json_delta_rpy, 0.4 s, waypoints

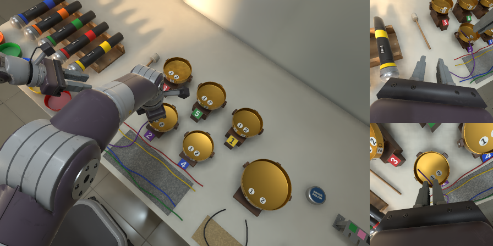R 597 47 97, 14 6 -99, -37 -92 -11, 13. L 502 265 109, 70 -30 -65, -39 -92 1, 30. Camera 401 -199 749, 34 22 -91, 71 -69 10

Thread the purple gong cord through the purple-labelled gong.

{"right": {"position": {"x": 8.7, "y": 8.0, "z": -43.3}, "rotation": {"roll": 5.7, "pitch": -0.8, "yaw": -8.3}}, "left": {"position": {"x": 0.1, "y": -0.2, "z": 0.0}}}
